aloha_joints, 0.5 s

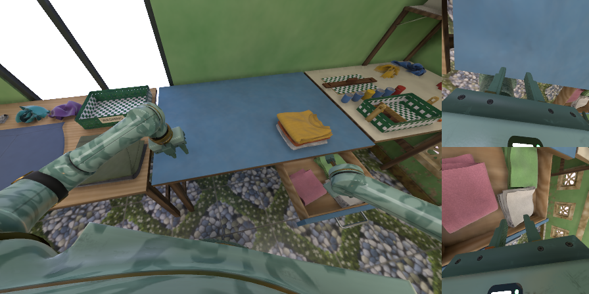R joints 37 62 -66 114 54 -108 -120, 413 -418 822, 31 -53 -79, 41 -67 61, 34. L joints 35 45 -39 118 92 -114 -69, 425 217 888, 15 -16 -98, 39 -90 21, 40. Torso joints 344. Base. Head 9 54. Camera 136 11 1370, 58 9 -81, 15 -99 0
[0.602, 0.780, -0.674, 2.066, 1.599, -1.995, -1.207, 0.36, 0.651, 1.081, -1.146, 1.983, 0.937, -1.888, -2.101, 0.31, 0.344, 0.000, 0.000, 0.000, 0.151, 0.949]

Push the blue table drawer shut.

[0.602, 0.780, -0.674, 2.066, 1.599, -1.995, -1.208, 0.36, 0.560, 1.257, -1.226, 2.202, 0.683, -1.713, -2.201, 0.24, 0.344, 0.000, 0.000, 0.000, 0.151, 0.949]
